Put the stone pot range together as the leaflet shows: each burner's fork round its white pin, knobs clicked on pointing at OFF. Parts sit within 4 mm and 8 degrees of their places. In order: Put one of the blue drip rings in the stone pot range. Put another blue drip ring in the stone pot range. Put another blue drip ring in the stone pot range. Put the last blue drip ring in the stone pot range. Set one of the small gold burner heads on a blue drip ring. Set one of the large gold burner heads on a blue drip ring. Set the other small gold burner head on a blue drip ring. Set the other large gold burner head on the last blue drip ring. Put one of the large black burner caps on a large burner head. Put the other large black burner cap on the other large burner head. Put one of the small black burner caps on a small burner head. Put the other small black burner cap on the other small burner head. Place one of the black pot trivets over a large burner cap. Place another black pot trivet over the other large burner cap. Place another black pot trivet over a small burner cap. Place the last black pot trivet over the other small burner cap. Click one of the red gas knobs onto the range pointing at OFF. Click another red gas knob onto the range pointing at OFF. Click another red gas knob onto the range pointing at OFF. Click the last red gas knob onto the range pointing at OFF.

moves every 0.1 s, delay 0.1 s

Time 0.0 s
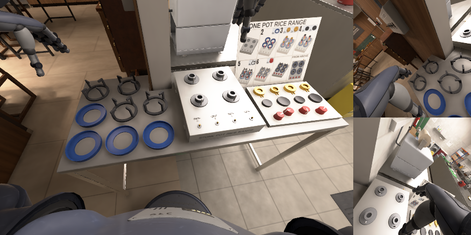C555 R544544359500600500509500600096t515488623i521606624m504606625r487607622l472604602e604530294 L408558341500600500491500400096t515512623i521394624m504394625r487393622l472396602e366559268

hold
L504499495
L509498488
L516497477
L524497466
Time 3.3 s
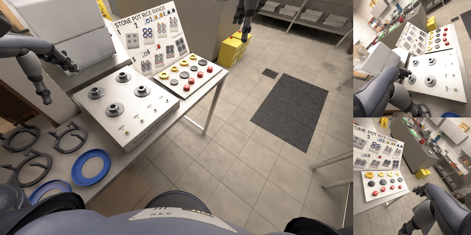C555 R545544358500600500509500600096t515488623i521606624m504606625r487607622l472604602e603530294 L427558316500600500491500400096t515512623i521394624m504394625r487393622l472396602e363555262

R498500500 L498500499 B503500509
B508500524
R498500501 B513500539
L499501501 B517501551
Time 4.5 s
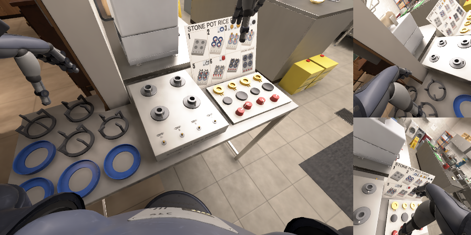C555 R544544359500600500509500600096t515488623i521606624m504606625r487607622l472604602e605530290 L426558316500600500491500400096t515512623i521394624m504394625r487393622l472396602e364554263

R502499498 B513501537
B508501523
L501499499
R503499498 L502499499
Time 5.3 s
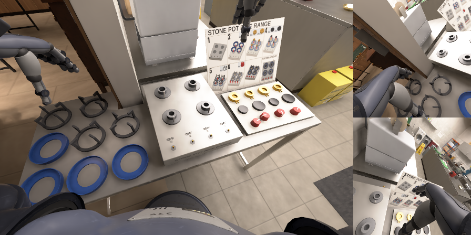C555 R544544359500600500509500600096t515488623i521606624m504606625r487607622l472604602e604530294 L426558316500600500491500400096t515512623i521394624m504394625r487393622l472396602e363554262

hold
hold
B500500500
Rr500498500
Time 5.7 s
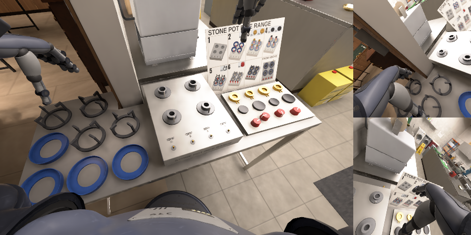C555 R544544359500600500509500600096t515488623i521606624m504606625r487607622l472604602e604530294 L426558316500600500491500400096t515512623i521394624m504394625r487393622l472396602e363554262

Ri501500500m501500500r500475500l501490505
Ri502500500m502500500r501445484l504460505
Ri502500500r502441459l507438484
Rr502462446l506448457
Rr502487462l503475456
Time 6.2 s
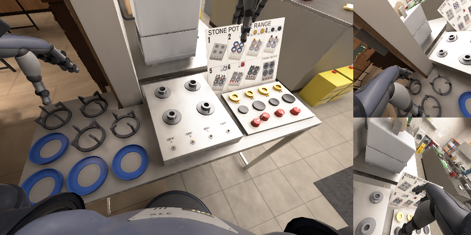C555 R544544358500600500509500600096t515488623i523605624m506606625r488553605l476563607e604530294 L426558316500600500491500400096t515512623i521394624m504394625r487393622l472396602e363554262

Rl500497473
Rr500500496l500500493
Rr500500498l501500498
Rl501500498 Lt500504499i500495498m500498499
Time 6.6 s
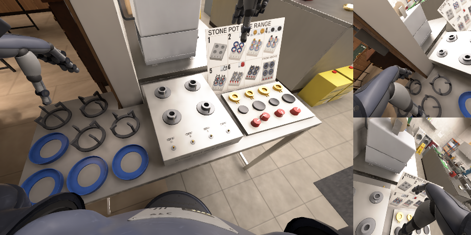C555 R544544359500600500509500600096t515488623i523606624m506606625r490540567l478538562e604530294 L426558316500600500491500400096t515512623i521394624m504394625r487393622l472396602e364554262

Rl500501497 Lt498512494i500491495m500491495r500495497l500498499
Rl500500499 Lt501519489i500480487m500483489r500487492l499491494
Rl500500499 Lt501518487i500481485m500482487r500483489l499487490
Lt502513489i500485488m500488491r500483487l498483484
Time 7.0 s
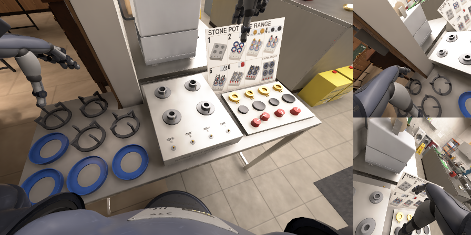C555 R544544359500600500509500600096t515488623i523606624m506606625r490540566l479539560e604530294 L426558316500600500491500400096t515527615i521381617m504382618r487385617l471391599e363554262

Lt499507493i500493492m500491492l498487487
Lt497503497i500497497m500495496r500493494
Lt498501499l499496495
R501501500500499500500t500505501i501492501m500495500 L498501499t500499500i500501501m500500501r500499499l500499499
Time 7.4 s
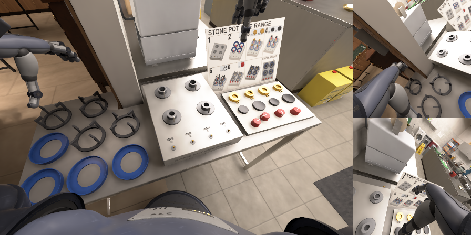C555 R544544359500600500509500600096t515488623i523606624m506606625r490540566l479539560e604530294 L426558316500600500491500400096t514536607i521370607m504370609r487370605l469376585e363554262

R507507502500497500500t500512501i501485501m500488500 L493505498500501500500i500501501m500501501
R513513504500494500500i500486501m500488500 L488509497500502500500e492454435
R518520505500490500500t500513500i500489500m500488500 L482514494500503500500e500442419
R522526506500487500500t500511500i500496500m500488500 L477518493501503500500
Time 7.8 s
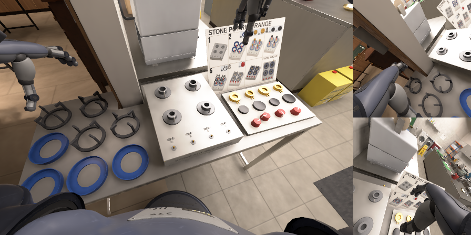C555 R548548360500600500502500600079t515499624i524591626m506595625r490540566l479539560e607532292 L423561315499600499489499401096t515535607i521371608m504371609r487370605l469376584e361545248

R526532508500485500500t500507500i500496500m500495500 L472523493501503499500
R529539511500483501500t500505500i500497500m500495500 L467529492501504499500
R531543512500481501500t500507500i500496500 L462532491500505500500
R533543511500480500500t500502500i500499500 L462533490500505500500
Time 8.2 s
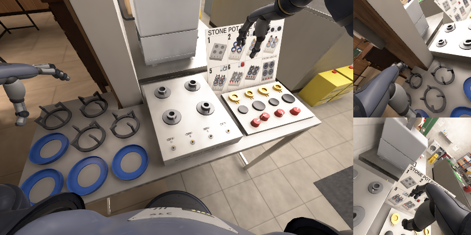C555 R559563364500600499479501598062t515508624i524585626m506586625r490540566l479539560e615543287 L410573312500600500483500401096t515535607i521371608m504371609r487370605l469376584e365531220

R533542510501481500500 L463533490500505500500
R533543511501481500500t500498500 L463534491500505500500
R532543511500480500500e505517493 L462534491500505501500
R531544511500480500500 L463535491500505501500
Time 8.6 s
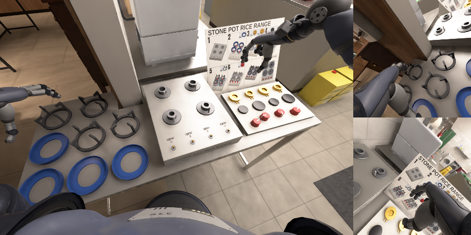C555 R574582369500600500451500587060t515510624i524585626m506585625r490540566l479539560e621554281 L393587308501600500475500403096t515535607i521371608m504371609r487370605l469376584e370531208

R530545511501480500500 L465536491500505500500
R528547509501480500500 L467538492500505500500
R523547508500481500500 L471539493500505501500
R517547506500482499500 L476538494500505501500
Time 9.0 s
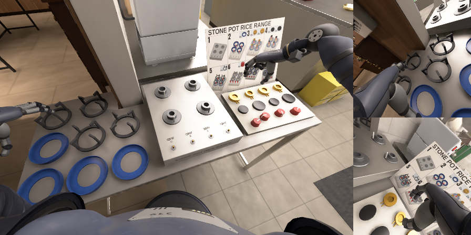C555 R586601373499600500428500569060t515510624i524585626m506585625r490540566l479539560e620562281 L378603304501600500468500405096t515535607i521371608m504371609r487370605l469376584e370535205

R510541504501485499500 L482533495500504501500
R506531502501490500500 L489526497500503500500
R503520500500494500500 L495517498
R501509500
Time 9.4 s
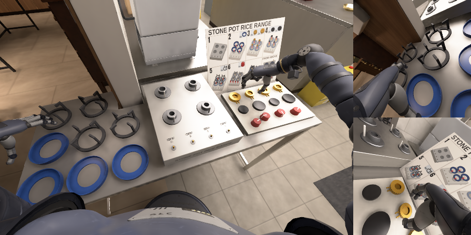C555 R590617374499600500416499554060t515510624i524585626m506585625r490540566l479539560e614569285 L372616302501600500463500407096t515535607i521371608m504371609r487370605l469376584e368540207

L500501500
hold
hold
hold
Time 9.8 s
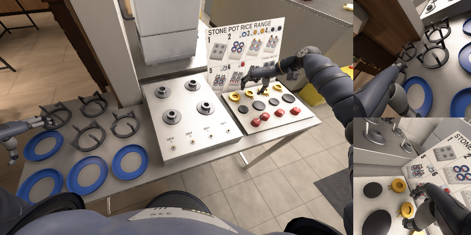C555 R590619374500600500415500553060t515510624i524585626m506585625r490540566l479539560e613570286 L372617302500600500463500407096t515535607i521371608m504371609r487370605l469376584e368541208

L493498503500509501500
L487496506500517501500
L484499508500518500500
L485503507500515500500
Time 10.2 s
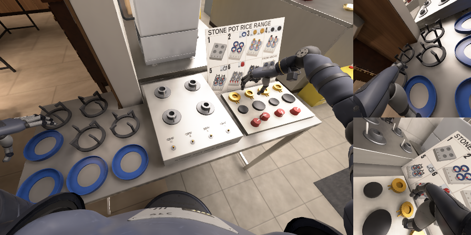C555 R590618374500600500415500553060t515510624i524585626m506585625r490540566l479539560e613570286 L368616304499600500449500414096t515535607i521371608m504371609r487370605l469376584e367544210

L490503504500509500500
hold
hold
hold
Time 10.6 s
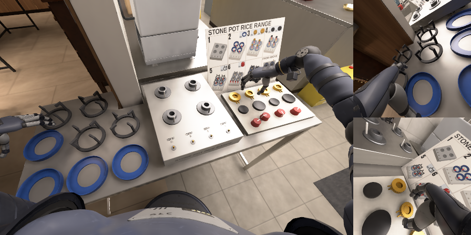C555 R590618374500600500415500553060t515510624i524585626m506585625r490540566l479539560e613570286 L365617306500600500439500421096t515535607i521371608m504371609r487370605l469376584e365547215

L501508499
L501516498
L501520498
L500519498
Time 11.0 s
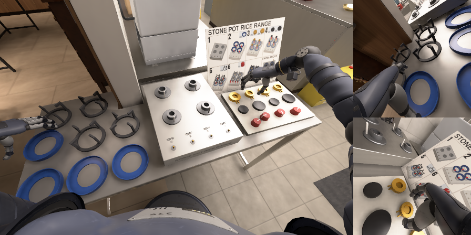C555 R590618374500600500415500553060t515510624i524585626m506585625r490540566l479539560e613570286 L365622305500600500440500420096t515535607i521371608m504371609r487370605l469376584e365547215

L500512498
hold
hold
hold
L500504501500499499500t500495506i500509507m500509507r500507507l502507508
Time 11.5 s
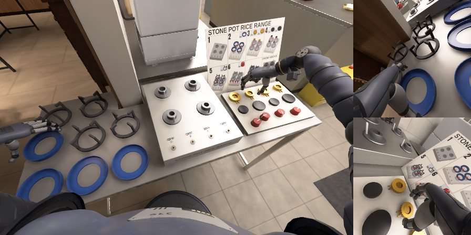C555 R590618374500600500415500553060t515510624i524585626m506585625r490540566l479539560e613570286 L365626304500600500440500420096t515535607i521371608m504371609r487370605l469376584e364548216

L500508501t500489509i500512510m500512510r500511509l502511511
L500509501t500489508i500512509m500512509r500512509l502511511
L501507500t501491506i500511508m500508506r500512508l501506505
Li500498498m500497497r500505503l500504504
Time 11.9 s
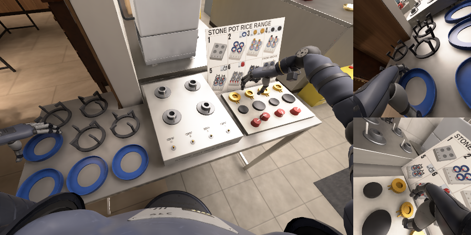C555 R590618374500600500415500553060t515510624i524585626m506585625r490540566l479539560e613570286 L365628305501600500440500420096t515526615i521381617m504381618r487380613l471385595e364549217

L500502499t501497502i500504501m500501499r500505503l500504503
Lt500501498m500502500
Lt500501499i500507504m500505503r500504503l500502501
Lt499497501i500508504m500505503r500504503l500503502
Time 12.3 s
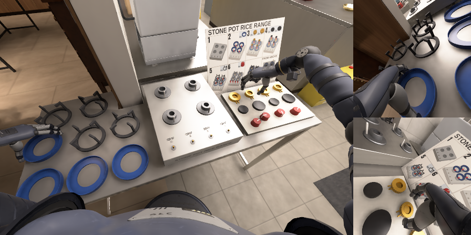C555 R590619374500600500415500553060t515510624i524585626m506585625r490540566l479539560e613570286 L365629305500600500440500420096t515526615i521382617m504382618r487387618l472391599e364549218

Lt500494503
L500499499t500492504i500508504m500504502r500502501l500503502
L500497500i500509504m500505502r500504501
L500494500t498494502i500512505m500507502r500505501l500501501
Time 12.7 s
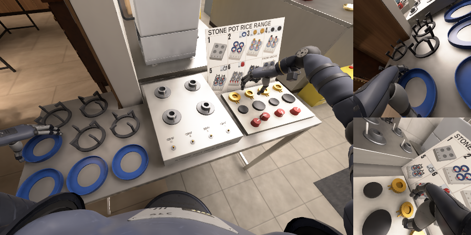C555 R590618374500600500415500553060t515510624i524585626m506585625r490540566l479539560e613570286 L365629305500600500440500420096t516524617i521383618m504383620r487388620l472394601e364549217

L500489500t496493502
L502479500t496492503i500513505r501504501
L506469501t496491503
L515464502t496490503i500514505m501507502
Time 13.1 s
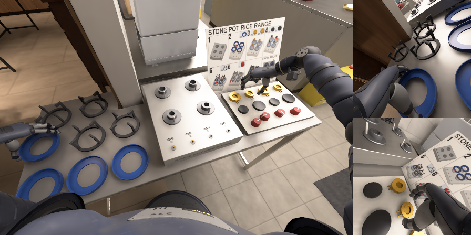C555 R590618374500600500415500553060t515510624i524585626m506585625r490540566l479539560e613570286 L365624305500600500440500420096t516523617i521383618m504383620r487389619l472395602e364548216

L525466503t497488504e503495493
L538475506499500499500t497487504i499514505m500507502e501496497
L548486507
L553492509t498485505i499516506m500508502r501505502
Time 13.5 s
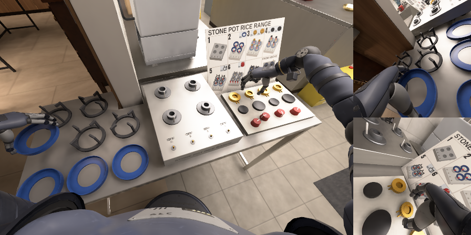C555 R590619374500600500415500553060t515510624i524585626m506585625r490540566l479539560e613570286 L376611306501600500440500420096t515524617i522384618m504384620r488389619l472395602e366545213

L554494509
L554493510
L554493511r501506502
L554493512500500499500e493505529
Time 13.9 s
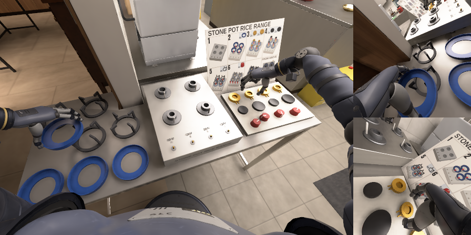C555 R590619374500600500415500553060t515510624i524585626m506585625r490540566l479539560e613570286 L399608310501600499440500420096t515524617i521384619m504384620r488389620l472395602e364543218

L553493513e493510535
L553493515500500499500e493514542
L552493516
L552493518500500499500
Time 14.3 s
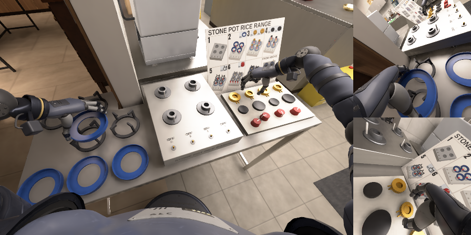C555 R590619374500600500415500553060t515510624i524585626m506585625r490540566l479539560e613570286 L422605316501600499440500420096t515524617i522384619m504384620r488389620l472395602e361546233

L551493520
L550493522500500499500t497485505i499515505m500506501r500507502
L549493524
L547493527
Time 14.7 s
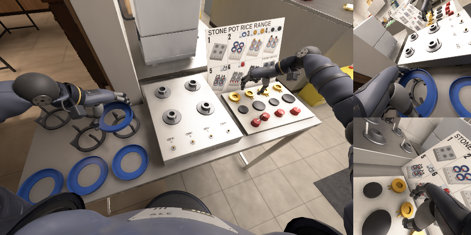C555 R590619374500600500415500553060t515510624i524585626m506585625r490540566l479539560e613570286 L444602325502600499440500420096t515524617i521384619m504384620r488389620l472395602e363553259

L545493529
L542493531500500499500
L539493534e533504548
L535494538e533502542
